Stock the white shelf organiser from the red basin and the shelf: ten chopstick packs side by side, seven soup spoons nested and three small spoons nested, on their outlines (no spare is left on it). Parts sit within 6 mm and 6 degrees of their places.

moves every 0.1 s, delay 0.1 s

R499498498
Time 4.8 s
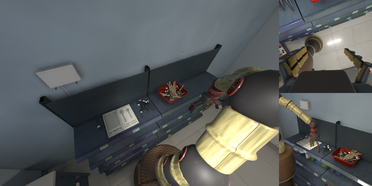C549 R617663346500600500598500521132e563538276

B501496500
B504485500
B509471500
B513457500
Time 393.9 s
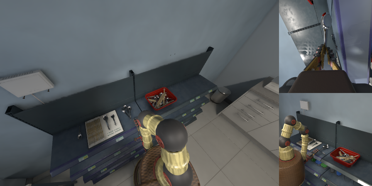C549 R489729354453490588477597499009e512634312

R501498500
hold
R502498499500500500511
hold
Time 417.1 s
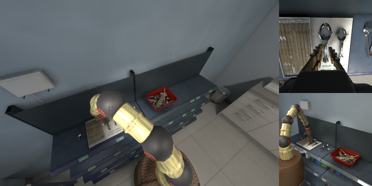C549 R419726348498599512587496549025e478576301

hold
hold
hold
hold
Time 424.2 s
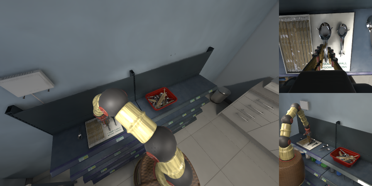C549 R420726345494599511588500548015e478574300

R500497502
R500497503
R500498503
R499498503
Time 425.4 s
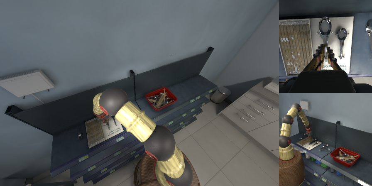C549 R419726348494599511588500548010e478575301

hold
R501497499
R502497499501500500515
hold
hold
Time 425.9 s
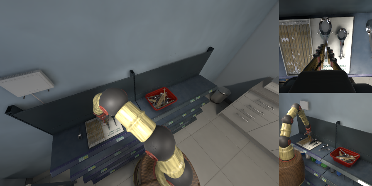C549 R419726348494599512588500548010e478575301

hold
hold
hold
R500498501
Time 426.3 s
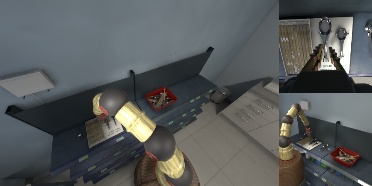C549 R419726348494599512588500548025e478575301

R499498504
R497499507
R497500508
R498500506
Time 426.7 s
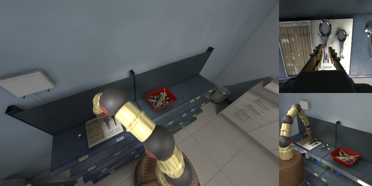C549 R418726351494599512588500548025e477577303

R499499503
hold
hold
hold
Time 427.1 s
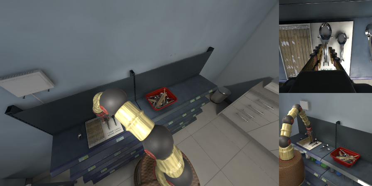C549 R417726352494599512588500548025e477577303

hold
hold
R501499500499501500486
hold
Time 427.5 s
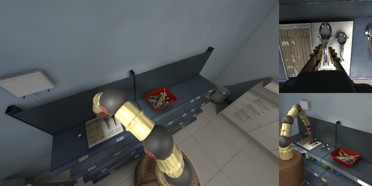C549 R417726352494599511588500547025e477578303

hold
hold
hold
hold
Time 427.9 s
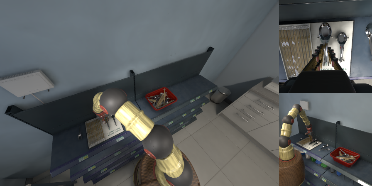C549 R417726352494599511588500547016e477578303

hold
R501498499500500500494
hold
hold
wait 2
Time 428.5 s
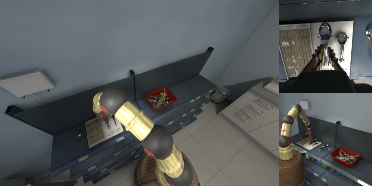C549 R417726352494599511588500547015e477578303

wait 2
R502497498501500501500
R503497496
R504497494501499501500
R504497494
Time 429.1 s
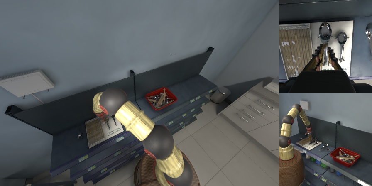C549 R417726351493599512588500547015e478577302

R504498494500500500500
R504499494
R504499494
R504498494
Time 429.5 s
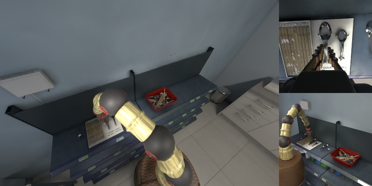C549 R418726349493599512588500547015e478576301

R504497494
R504497494
R504498494
R504499493
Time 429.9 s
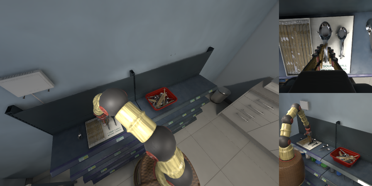C549 R420726347493599512588500547015e478575300

R504498494
hold
hold
hold
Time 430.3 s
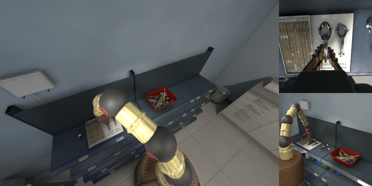C549 R420726345493599512588500547015e479574300

R501499499500500500510
R501499499499500499508
R501499499
hold
hold
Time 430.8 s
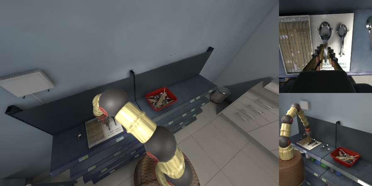C549 R420726345494599511588500547015e478575300

hold
hold
hold
hold
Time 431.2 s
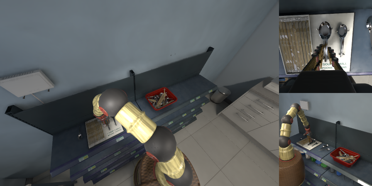C549 R420726345494599511588500547023e478575300

hold
hold
hold
R500498501501500501500
R499498503
